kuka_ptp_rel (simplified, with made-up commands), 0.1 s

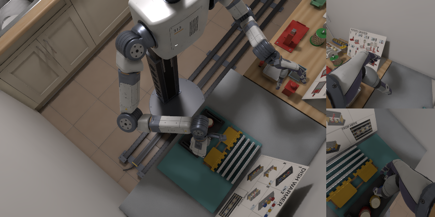R joints 25 32 -39 107 24 -98 104, 505 -181 140, -2 41 -91, 49 -79 -37, 32, tips 15 14 124, 15 79 125, 6 43 74, -10 40 66, -21 39 59. L joints 6 30 -16 127 -11 -85 98, 534 287 260, 59 -20 -78, -45 -89 -11, 96, tips 15 12 123, 21 -106 124, 4 -106 125, -13 -107 122, -28 -104 102. Torso joints 896. Base. Camera 650 -416 1421, -32 14 -94, 61 79 -9

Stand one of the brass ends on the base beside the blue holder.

R: PTP_REL {A1 1.47, A2 -2.35, A3 -3.02, A4 -2.86, A5 -5.04, A6 -1.76, A7 4.01}
R: GRIP(32.7)
L: PTP_REL {A1 -0.07, A2 0.00, A3 -0.02, A4 0.00, A5 -0.06, A6 0.06, A7 0.04}
